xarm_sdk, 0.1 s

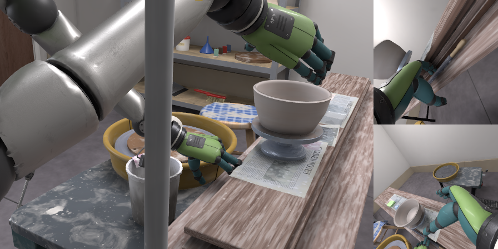R 564 -253 947, 60 57 -56, 63 -77 -10, 96, tips 15 -12 123, 21 106 124, 4 106 125, -13 107 122, -28 104 102. L 613 -54 600, 51 -2 -86, -52 79 -32, 79, tips 15 -1 125, 24 -95 125, 6 -95 125, -10 -40 66, -22 -39 60. Camera 84 -685 1065, 52 77 -37, 84 -55 4
right.set_servo_cartesian([563.5, -253.1, 946.5, -170.0, -55.1, 31.1])
right.set_gripper_position(850)
right.move_thumb(14.9, -12.0, 123.1)
right.move_index(21.1, 105.6, 124.2)
right.move_middle(3.9, 106.3, 125.3)
right.move_ring(-12.6, 106.7, 121.6)
right.move_little(-28.2, 104.3, 102.2)
left.set_servo_cartesian([612.5, -54.0, 599.7, -159.4, 22.8, -138.1])
left.set_gripper_position(698)
left.move_thumb(15.1, -1.2, 124.8)
left.move_index(23.8, -95.2, 125.2)
left.move_middle(6.0, -94.9, 125.4)
left.move_ring(-10.3, -40.0, 66.4)
left.move_little(-21.7, -39.1, 60.0)

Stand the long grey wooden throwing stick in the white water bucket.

right.set_servo_cartesian([563.6, -253.2, 946.5, -170.0, -55.1, 31.1])
left.set_servo_cartesian([613.4, -55.9, 600.6, -159.7, 22.8, -138.3])
left.set_gripper_position(664)
left.move_thumb(15.1, -4.2, 124.8)
left.move_index(23.8, -95.3, 125.2)
left.move_middle(6.0, -89.9, 125.4)
left.move_ring(-10.4, -40.0, 66.4)
left.move_little(-21.5, -39.1, 60.1)
